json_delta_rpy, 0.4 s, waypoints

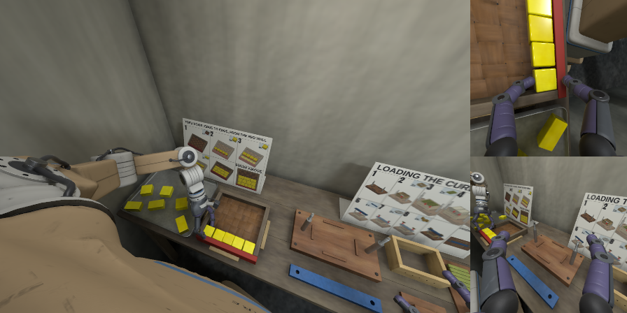R 359 -274 259, 63 77 -14, 77 -63 -1, 126, tips 0 -74 146, 0 74 147. L 254 285 51, -26 -40 -88, -92 -16 35, 46, tips 0 31 146, 0 -31 147. Base. Head 33 45. Camera 82 44 730, 59 39 -71, 55 -84 0

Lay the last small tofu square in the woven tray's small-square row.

{"right": {"position": {"x": -0.1, "y": -0.2, "z": 0.0}}, "left": {"position": {"x": 1.1, "y": 0.8, "z": 5.2}, "rotation": {"roll": -0.1, "pitch": 0.0, "yaw": 0.0}, "grip": 0.38, "thumb": {"thumb_x": 0.0, "thumb_y": 2.6, "thumb_z": -0.5}, "index": {"index_x": 0.0, "index_y": -2.3, "index_z": -0.5}}, "base": {"forward": 0.3, "left": -0.2, "turn_left": 0.0}}
